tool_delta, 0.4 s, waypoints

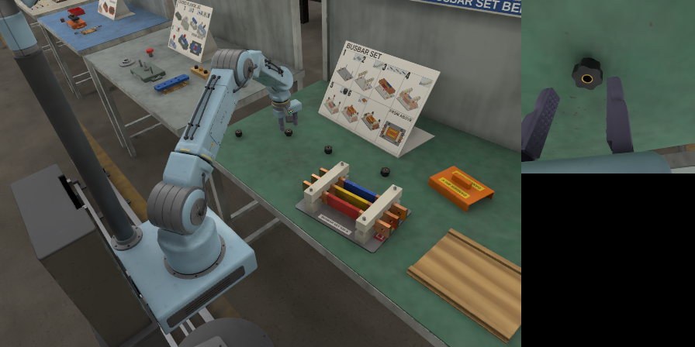R -8 776 1215, 0 100 -1, -88 0 -48, 48. Camera 824, -8 63 77, 99 12 0

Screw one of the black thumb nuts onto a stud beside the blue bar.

R500496526501499501500
